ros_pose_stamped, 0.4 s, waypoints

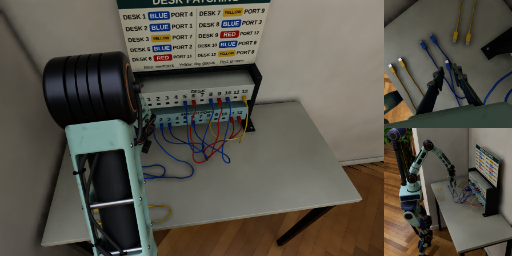R 472 150 81, 8 30 -95, 98 -21 2, 27. Base. Camera 23 -75 820, 64 -1 -77, 1 -100 2
pose: {position: {x: 0.4716, y: 0.1499, z: 0.0814}, orientation: {x: -0.766, y: -0.623, z: -0.129, w: 0.091}}
gripper: {position: 0.0269}
base: {forward: 0.0000, left: 0.0000, turn_left: 0.000}

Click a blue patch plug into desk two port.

pose: {position: {x: 0.4710, y: 0.1512, z: 0.0714}, orientation: {x: -0.765, y: -0.625, z: -0.123, w: 0.097}}
base: {forward: 0.0002, left: 0.0000, turn_left: 0.000}
